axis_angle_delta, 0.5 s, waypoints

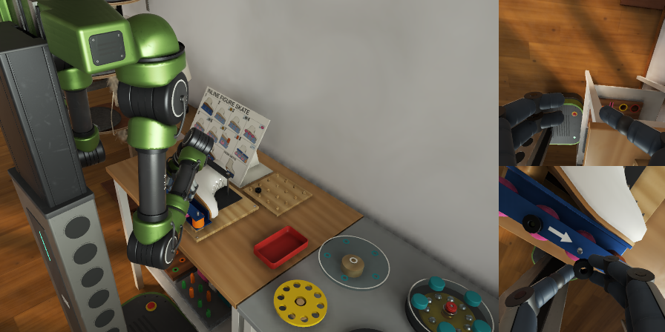R 248 -43 137, 4 1 -100, 55 -84 1, 16, tips 0 -17 145, 12 17 147, -12 16 146. L 203 601 82, 0 0 -100, 100 -7 0, 38, tips 0 28 129, 12 -27 131, -12 -27 130. Base. Camera -333 -908 960, 60 57 -56, 71 -71 3

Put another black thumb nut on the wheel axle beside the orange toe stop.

right position: 0.0 0.4 -1.1; rotation: -0.24 0.97 0.09 2.0; gripper: 0.1; thumb: 0.0 1.4 -0.5; index: 0.0 -1.2 -0.4; middle: 0.0 -1.1 -0.4
left position: 0.0 0.0 0.0; thumb: 0.0 -0.1 0.0; index: 0.0 0.0 0.0; middle: 0.0 0.0 0.0
base: 0.0 0.0 0.0
